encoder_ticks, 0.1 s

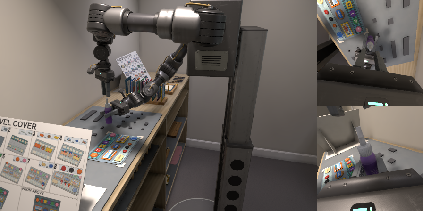R joints 33 25 -81 82 18 3 -138, 552 3 968, 61 78 -14, 79 -62 1, 32. L joints 94 -6 -111 74 -71 10 42, 538 -13 1079, 0 0 -100, 79 -62 0, 26. Torso joints 931. Base. Camera 104 1049 1467, 14 -91 -38, -99 -15 0
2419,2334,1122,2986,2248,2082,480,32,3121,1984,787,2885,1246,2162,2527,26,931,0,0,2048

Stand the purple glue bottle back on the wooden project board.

2442,2342,1119,2951,2219,2133,505,0,3136,2027,774,2955,1265,2156,2512,26,932,0,0,2048
